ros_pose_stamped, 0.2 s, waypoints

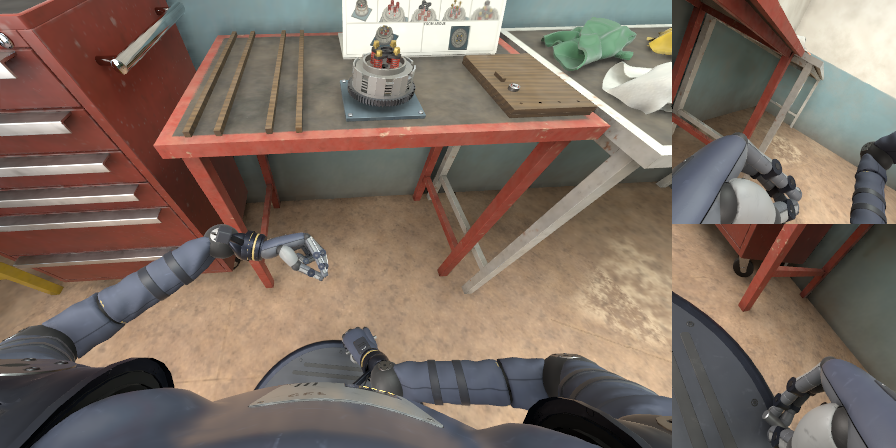R 237 -32 280, 0 0 -100, 85 53 0, 3, tips 15 38 124, 24 55 125, 9 56 124, -10 40 61, -21 39 55. L 334 55 593, -57 -74 -35, -75 64 -15, 0, tips 15 -41 124, 24 -50 125, 6 -50 125, -10 -41 60, -21 -40 55. Base. Camera 122 6 1075, 58 5 -82, 8 -100 0
right_pose: {position: {x: 0.2366, y: -0.0324, z: 0.2804}, orientation: {x: -0.484, y: -0.875, z: 0.002, w: 0.000}}
right_gripper: {position: 0.0030}
right_thumb: {thumb_x: 0.0154, thumb_y: 0.0376, thumb_z: 0.1236}
right_index: {index_x: 0.0244, index_y: 0.0552, index_z: 0.1255}
right_middle: {middle_x: 0.0088, middle_y: 0.0559, middle_z: 0.1242}
right_ring: {ring_x: -0.0095, ring_y: 0.0400, ring_z: 0.0607}
right_little: {little_x: -0.0209, little_y: 0.0393, little_z: 0.0549}
left_pose: {position: {x: 0.3340, y: 0.0554, z: 0.5929}, orientation: {x: 0.303, y: -0.764, z: 0.294, w: 0.488}}
left_gripper: {position: 0.0000}
left_thumb: {thumb_x: 0.0150, thumb_y: -0.0409, thumb_z: 0.1243}
left_index: {index_x: 0.0236, index_y: -0.0497, index_z: 0.1253}
left_middle: {middle_x: 0.0063, middle_y: -0.0497, middle_z: 0.1254}
left_ring: {ring_x: -0.0096, ring_y: -0.0406, ring_z: 0.0605}
left_little: {little_x: -0.0213, little_y: -0.0400, little_z: 0.0548}
base: {forward: 0.0000, left: 0.0000, turn_left: 0.000}

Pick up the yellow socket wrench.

right_pose: {position: {x: 0.2366, y: -0.0323, z: 0.2822}, orientation: {x: -0.484, y: -0.875, z: 0.002, w: 0.000}}
right_gripper: {position: 0.0000}
right_thumb: {thumb_x: 0.0209, thumb_y: 0.0740, thumb_z: 0.1025}
right_index: {index_x: 0.0189, index_y: 0.0341, index_z: 0.1151}
right_middle: {middle_x: 0.0043, middle_y: 0.0377, middle_z: 0.1139}
right_ring: {ring_x: -0.0096, ring_y: 0.0401, ring_z: 0.0590}
right_little: {little_x: -0.0208, little_y: 0.0398, little_z: 0.0532}
left_gripper: {position: 0.0004}
left_thumb: {thumb_x: 0.0159, thumb_y: -0.0446, thumb_z: 0.1230}
left_index: {index_x: 0.0235, index_y: -0.0479, index_z: 0.1250}
left_middle: {middle_x: 0.0062, middle_y: -0.0481, middle_z: 0.1248}
left_ring: {ring_x: -0.0097, ring_y: -0.0408, ring_z: 0.0604}
left_little: {little_x: -0.0210, little_y: -0.0395, little_z: 0.0551}
